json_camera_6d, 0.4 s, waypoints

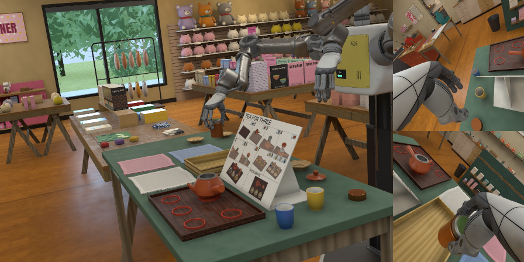R 93 -29 1939, 10 97 22, -79 21 -57, 51, tips 13 16 134, 25 82 135, 7 85 136, -11 78 131. L 437 -118 1427, 11 97 21, 50 -24 83, 44, tips 14 -20 134, 26 -81 135, 7 -81 135, -11 -43 72. Base. Camera 593, -11 -97 -21
{"right": {"position": [0.093, -0.029, 1.939], "rotation": [0.598, 0.114, -0.793, -0.795, 0.213, -0.568], "gripper": 0.051, "thumb": [0.013, 0.016, 0.134], "index": [0.025, 0.082, 0.135], "middle": [0.007, 0.085, 0.136], "ring": [-0.011, 0.078, 0.131]}, "left": {"position": [0.437, -0.118, 1.427], "rotation": [-0.857, -0.013, 0.515, 0.502, -0.238, 0.831], "gripper": 0.044, "thumb": [0.014, -0.020, 0.134], "index": [0.026, -0.081, 0.135], "middle": [0.007, -0.081, 0.135], "ring": [-0.011, -0.043, 0.072]}, "base": [0.000, 0.000, 0.000]}

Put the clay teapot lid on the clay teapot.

{"right": {"position": [0.094, -0.030, 1.940], "rotation": [0.598, 0.115, -0.793, -0.795, 0.211, -0.569], "gripper": 0.035, "thumb": [0.013, 0.037, 0.130], "index": [0.023, 0.069, 0.133], "middle": [0.007, 0.077, 0.135], "ring": [-0.011, 0.078, 0.131]}, "left": {"position": [0.450, -0.030, 1.546], "rotation": [-0.903, 0.012, 0.430, 0.415, -0.233, 0.879], "gripper": 0.045, "thumb": [0.013, -0.020, 0.134], "index": [0.026, -0.081, 0.135], "middle": [0.007, -0.082, 0.135], "ring": [-0.011, -0.043, 0.072]}, "base": [0.000, 0.000, 0.000]}
